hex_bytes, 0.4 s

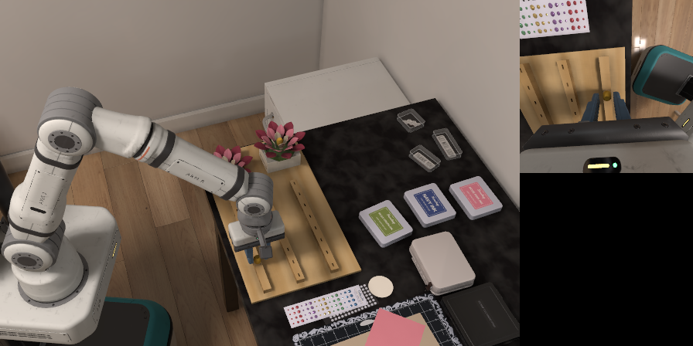R -25 1205 778, 1 100 1, -95 1 -31, 25. Base. Camera 1258, -1 76 65, 100 2 0

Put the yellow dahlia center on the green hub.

80080080B800800800CCC800800800
